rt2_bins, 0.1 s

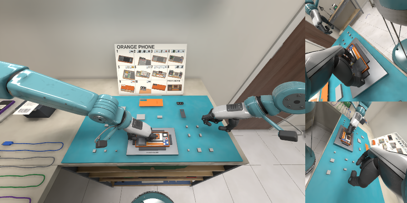R 384 -244 96, 0 0 -100, 42 91 0, 13, tips 18 27 106, 17 67 108, 6 43 74. L 364 47 30, 7 6 -100, -2 100 5, 20, tips 17 -22 107, 17 -70 108, 6 -44 67. Base. Head 0 46. Camera 167 0 467, 70 0 -72, 0 -100 0

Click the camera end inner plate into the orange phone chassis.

0 128 128 128 128 128 128 220 128 128 128 128 128 128 128 128 128 128 128 128 128 128 128 193 128 129 128 128 127 128 128 128 128 128 128 128 128 128
